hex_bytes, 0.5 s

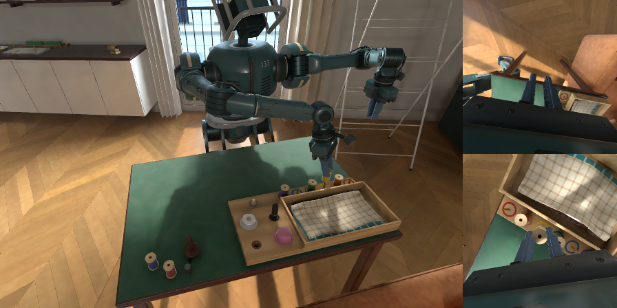R 306 573 650, 24 96 -16, -55 0 -83, 25. L 516 482 857, 1 100 -1, 23 -1 -97, 16. Base. Camera 666, -2 61 80, 100 3 0

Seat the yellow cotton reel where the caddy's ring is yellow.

7FC7F1842800800800CB0800800800800800800DAE800800800
